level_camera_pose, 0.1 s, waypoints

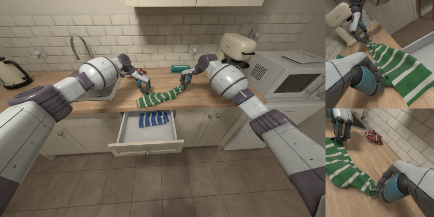R 176 477 728, -1 100 0, -58 0 81, 0, tips 23 54 153, 30 74 154, 6 65 156. L -140 500 686, -1 100 0, -99 -1 -16, 0, tips 21 -48 154, 29 -67 155, 5 -61 154. Base. Head -5 45. Camera 1448, 0 71 71, 100 0 0
R544619432499600500442500581000t500500500i500500500m500500500 L465625422499600500401499484000t500500500i500500500m500500500 B500500500 E500500

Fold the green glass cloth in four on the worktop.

R543618432500600500441500581000t500513495i500493498m501493497 L465623422500600501402500483001t502481494i500511496m501505497
